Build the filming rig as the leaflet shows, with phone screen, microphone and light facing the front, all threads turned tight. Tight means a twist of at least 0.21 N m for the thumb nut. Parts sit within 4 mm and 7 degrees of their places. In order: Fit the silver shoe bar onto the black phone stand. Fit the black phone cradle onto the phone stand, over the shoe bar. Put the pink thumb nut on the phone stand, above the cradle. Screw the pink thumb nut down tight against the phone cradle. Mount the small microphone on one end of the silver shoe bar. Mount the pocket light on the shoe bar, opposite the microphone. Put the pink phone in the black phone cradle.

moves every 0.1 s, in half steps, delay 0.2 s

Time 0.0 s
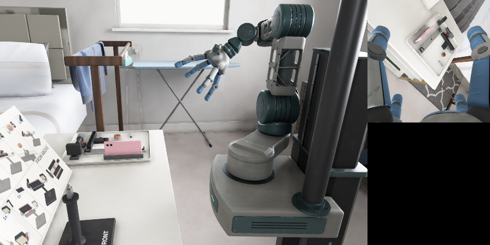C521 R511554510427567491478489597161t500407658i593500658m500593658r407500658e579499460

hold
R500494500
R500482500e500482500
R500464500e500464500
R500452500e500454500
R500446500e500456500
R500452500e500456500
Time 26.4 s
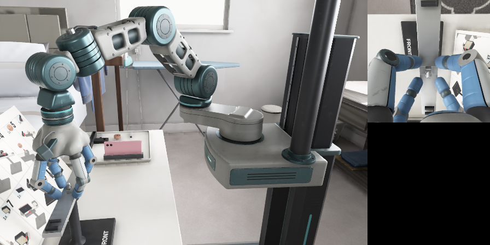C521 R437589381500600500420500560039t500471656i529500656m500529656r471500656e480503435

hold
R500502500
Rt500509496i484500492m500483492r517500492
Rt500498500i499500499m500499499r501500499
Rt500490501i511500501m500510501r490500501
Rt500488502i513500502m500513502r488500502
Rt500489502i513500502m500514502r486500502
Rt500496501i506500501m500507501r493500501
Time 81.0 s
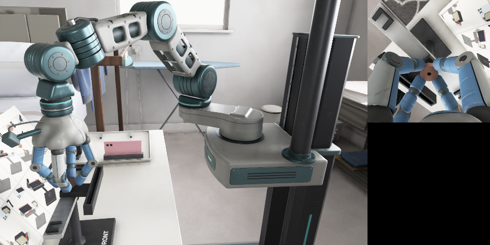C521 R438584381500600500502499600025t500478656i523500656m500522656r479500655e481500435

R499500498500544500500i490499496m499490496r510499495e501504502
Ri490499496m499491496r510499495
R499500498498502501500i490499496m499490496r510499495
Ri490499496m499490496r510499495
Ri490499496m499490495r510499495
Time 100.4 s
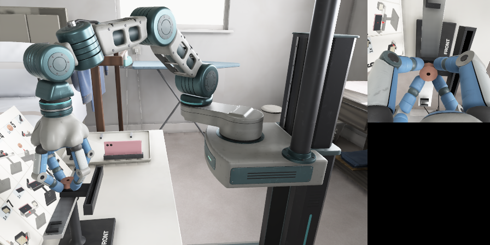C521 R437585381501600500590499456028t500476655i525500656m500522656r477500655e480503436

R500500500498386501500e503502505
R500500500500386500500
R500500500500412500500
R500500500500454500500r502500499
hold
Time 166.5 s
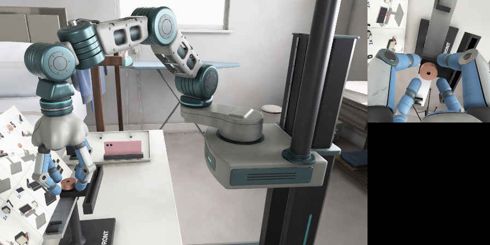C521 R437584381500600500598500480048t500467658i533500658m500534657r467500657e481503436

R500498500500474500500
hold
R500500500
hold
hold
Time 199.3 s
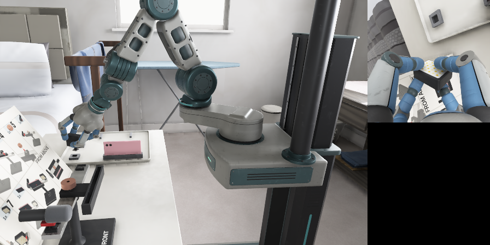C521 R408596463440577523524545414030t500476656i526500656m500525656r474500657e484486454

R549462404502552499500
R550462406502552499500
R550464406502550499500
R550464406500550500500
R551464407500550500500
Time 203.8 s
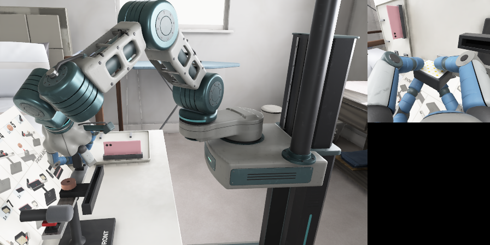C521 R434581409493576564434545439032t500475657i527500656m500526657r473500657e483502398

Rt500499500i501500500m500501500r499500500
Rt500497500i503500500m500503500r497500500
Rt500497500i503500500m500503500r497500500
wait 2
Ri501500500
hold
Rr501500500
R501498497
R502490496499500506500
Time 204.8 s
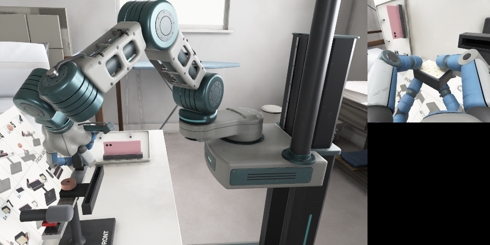C521 R433581409493576564434545439038t500472657i530500656m500529657r470500657e483502398

R502478496496500512500
R502454503492500517500i498500500
R501430513491500520500
R503416538492500521500t500499500m500501500e546440559
R501414563491500520500i499500500r499500500
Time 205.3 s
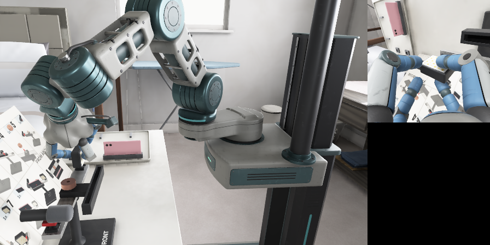C521 R433573410484578560430534437038t500472657i530500657m500529657r471500657e488495404

R503422585484496517500t500498500i501500500m500502500
R505436598477494512500t500498500i502500500r498500500
R509452610475492509500i502500501
R509464612475492506500i502500501r499500501
R510478614476490503500
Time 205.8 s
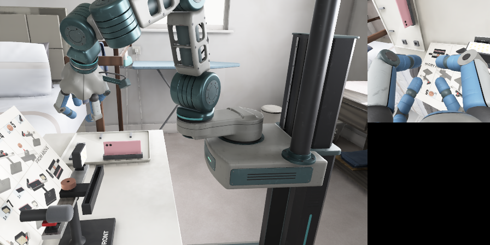C521 R434556428472583548429516432042t500470657i530500657m500530657r470500657e499482427

R511492616478490502500
R513506616478490499500
R514518614479490497500t500499501m500501501
R513530612480490494500e558510575
R513542608479490492500e543504558
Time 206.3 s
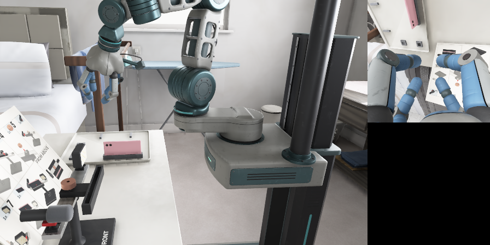C521 R436553457467590528435500424043t500469657i531500657m500531657r469500658e518481462

R512558599478490490500
R514570590478492490500
R511580578486496490500
R509590567493498488500
R506598555497500488500
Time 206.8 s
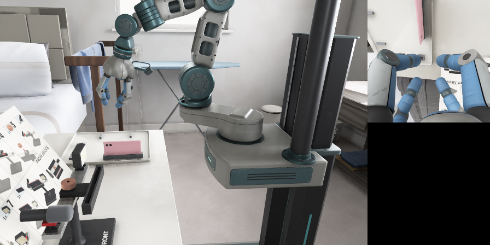C521 R440568483473596509441490420045t500468658i531500657m500532658r469500658e526481476

R505604546498500485500
R504602533497500483500
R499594522496500482500
R498578513496500482500
R500562507493500481500
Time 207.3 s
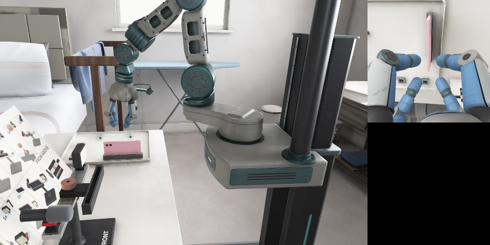C521 R442593495486599504440495420045t500468658i531500657m500532658r469500658e506480481

R499542503495500484500
R498524501496500490500
R500510500
R500502500499500498500
hold
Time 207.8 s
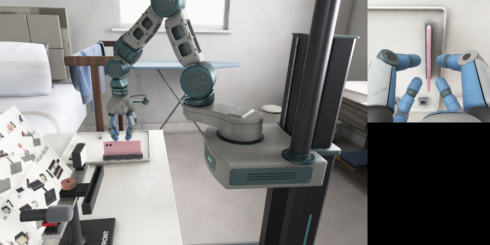C521 R442605496500600500440500420045t500468658i531500657m500532658r469500658e488485486

hold
hold
R500508500t500506500i495500500m500494500r506500500
R500516500
R500526500t500506500i495500500m500494500r506500500
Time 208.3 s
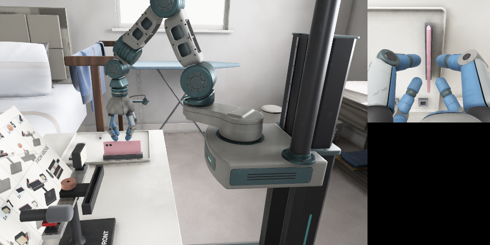C521 R442606496500600500440500420043t500469658i531500657m500531658r470500658e487486486

R502532499503500501500t500503499i496500499m500495499r504500499
R502532499t500508497i489500496m500488495r511500495
R499528498t500501500i499500500m500499500r501500500
R500520500i501500501r498500501
R500512500
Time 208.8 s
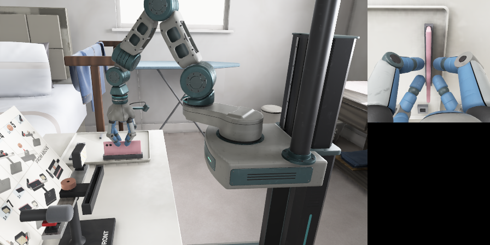C521 R442613496500600501440501420022t500479656i521500655m500520655r480500655e482489487

hold
hold
R500500500
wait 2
Rt500506500i495500500m500495500r505500500
hold
Rt500506500i495500500m500494500r505500500
Rt500506500i495500500m500494500r505500500
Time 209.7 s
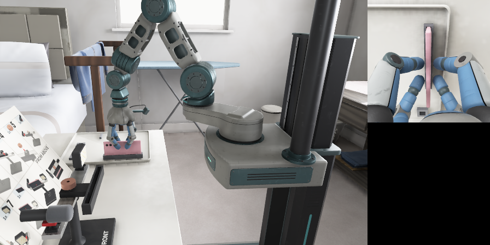C521 R442615496500600501440501420025t500479658i523500657m500522658r477500658e480489487

Rt500506500i495500500m500494500r505500500
Rt500501500i495500500m500499500r505500500
Rt500500499i500500499r503500500
Rt500507496i493500496m500491495r507500496
Rt500512495i486500493m500484492r513500493
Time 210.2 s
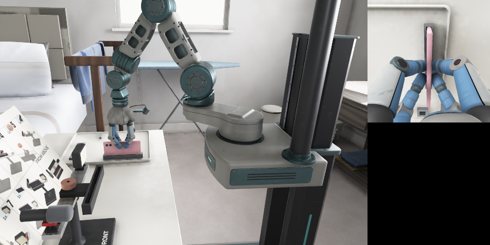C521 R442615496500600501440501420016t500483658i518500658m500518658r483500658e480489487

Rt500515493i481500490m500479489r518500489
R500494500
R500484500
R502466499r516500491
R502444496t500512494
R504432476
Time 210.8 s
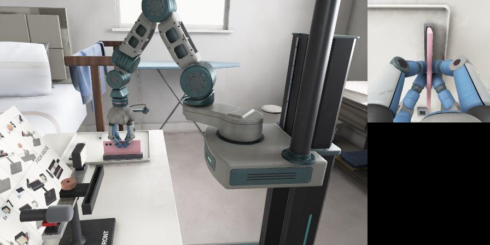C521 R442614496500600501440501420011t500486657i516500657m500516657r485500657e481489487

R511432442
R516440412500506500500
R519448399499520498500
R519454394499534498500
R518458392499544498500
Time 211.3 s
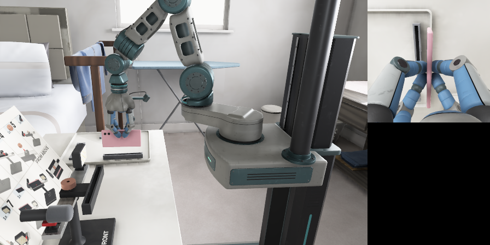C521 R445597483499600501437500422011t500486657i516500657m500516657r485500657e498481476

R516460389499548498500
R514462390498550501500
R512462391498550501500
R511462389499550498500
R509462389499550498500
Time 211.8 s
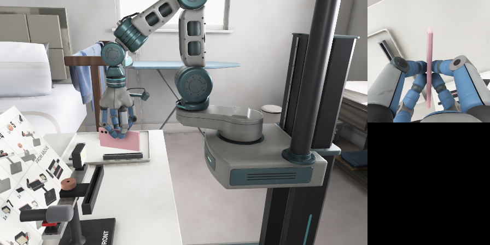C521 R449587455499600501412500453011t500486657i516500657m500516657r485500657e508480463

R507462390499552498500
R507460390498552501500
R505462391500550500500
R505462391499550498500
R502462390499550498500
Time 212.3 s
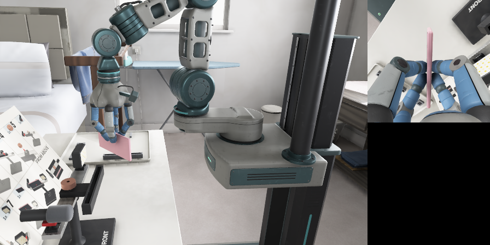C521 R451578429500600501400500493011t500486657i516500657m500516657r485500657e510480454

R501462391498550501500
R497466393498548501500
R497472401500546500500i482500490m501481490
R496478413500540500500m501481490
R495488428498532501500m501481490
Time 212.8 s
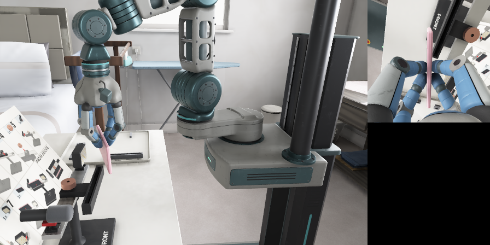C521 R452567398501600501408500540011t500486657i516500657m500516657r485500657e507480435

R494498445498524501500m501481490
R494508464498516501500m501481489
R497512480m501481489
R499510494m502481490
R500504500500500500500m502481490
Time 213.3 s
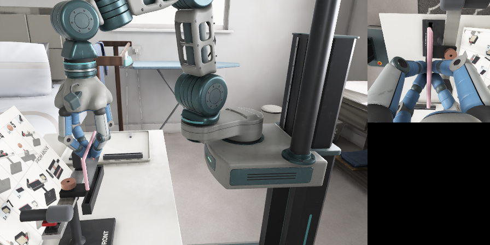C521 R451567383501600500420500560011t500486657i516500657m500516657r485500657e504481426

Rm502481490
Rm502481490
Rm502481490
Rm502481490
R500502500m502481490
R503506501498500501500m502481490
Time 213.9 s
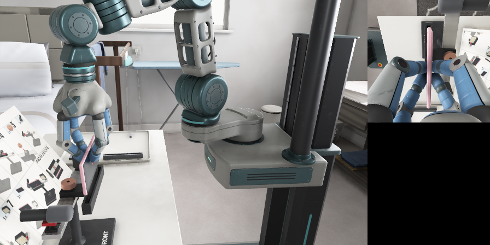C521 R451568382501600500420500560011t500486657i516500657m500516657r485500657e503481426

R503512501m502481490
R503514501497502502500m502481490
R503514501m502481490
R503512501m502481490
R503512501m502481490
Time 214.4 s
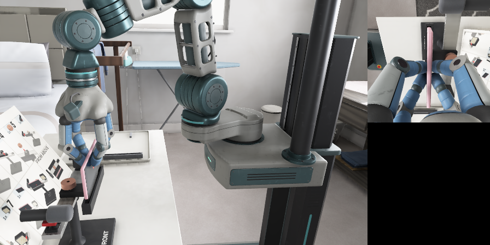C521 R451571382500600499421500561011t500486657i516500657m500516658r485500657e504481427

R500510500m502481490
R500506500m502481490
R500504500m502481490
Rm502481490
Rt501512494m502481490
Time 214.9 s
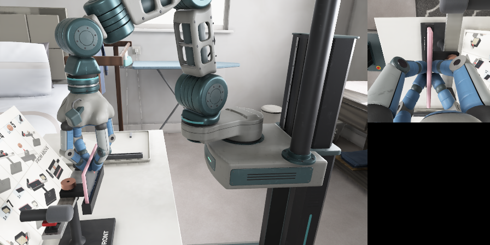C521 R451573382500600499421500561011t500486657i516500657m500516658r485500657e503481426

Rt501512494m502481490
Rt501512494m502481490r515500492
Rt501512494m503481490
Rt501512494m503481490
R500502500t501512494m503481490
R500508500t501512494m503481490
R501512502t501512494m503481490
R501514502t501512494m503481490
R500510500t501512494m503481490
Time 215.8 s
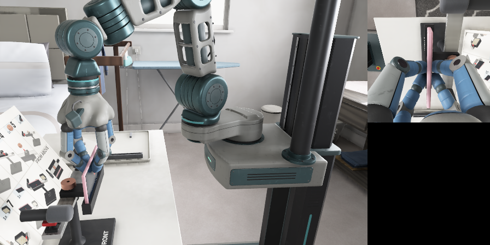C521 R451575382500600499421500561011t500486657i516500657m500516658r485500657e503481426

R500506500t501512494m503481490
Rt501512494m503481490
Rt501512494m503481490
Rt501512494m503481490
Rt501512494m503481490
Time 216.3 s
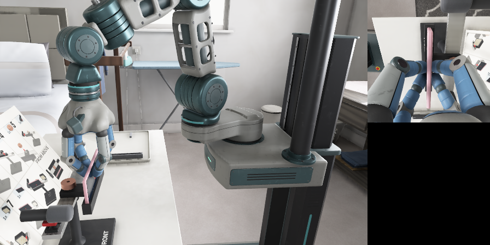C521 R451577382500600499421500561011t500486657i516500657m500516658r485500657e502481425

Rt501512494m503481490
R500500500t500507497i490500495m502489495r509500496
Rt500501500i499500500m500499500r501500500
Rt500498500i502500500m500502500r498500500
Rt500496500i504500500m500504500r496500500
Rt500490499i509500499m500509499r491500499
Rt500479498i523500499m500522498r476500499
Rt500477499i522500500m500522499r477500500
Rt500485500i514500500m500515500r485500500
Rt500495501m500506501
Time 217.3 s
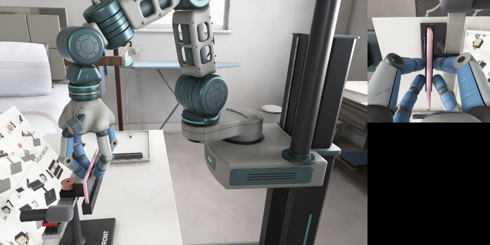C521 R451577382500600499421500561032t500475657i526500657m500525657r475500657e502481425

hold
Ri499500500
Rm500499500
R500496500
R500488500
R500476500
R500458500
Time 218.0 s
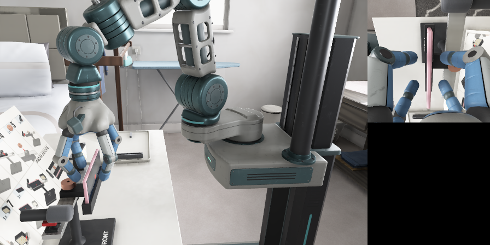C521 R451576382500600499421500561060t500461658i539500657m500540658r460500657e502481425

R504442502
R505426504
R510424508e520496525
R516430511e520496525
R518442514
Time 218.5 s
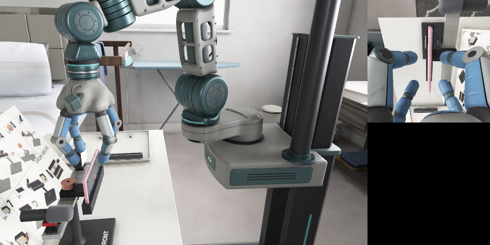C521 R452562383499600498421500561060t500461658i539500657m500540658r460500657e507480430

R520456513
R516470511
R512482509500500500500
R508490505
hold
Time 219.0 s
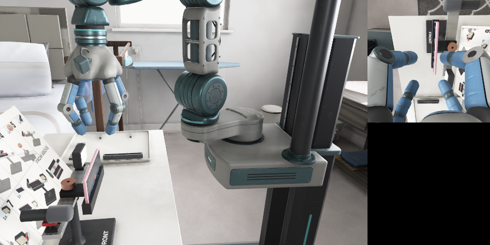C521 R457550386499600498421500561060t500461658i539500657m500540658r460500657e512480434

R500500500
hold
hold
hold
hold
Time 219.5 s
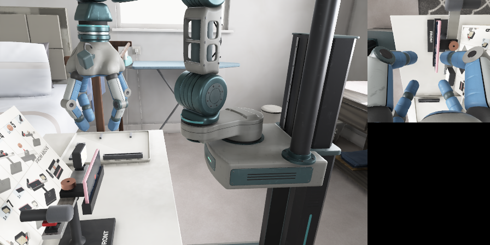C521 R457549386499600498421500561060t500461658i539500657m500540658r460500657e512480435

hold
hold
hold
hold
hold
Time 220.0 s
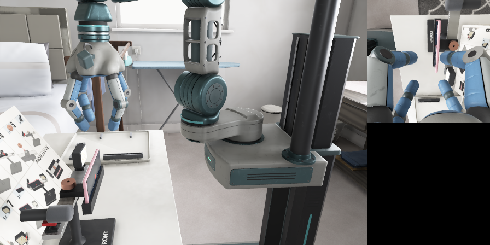C521 R457549386499600498421500561060t500461658i539500657m500540658r460500657e512480434

done
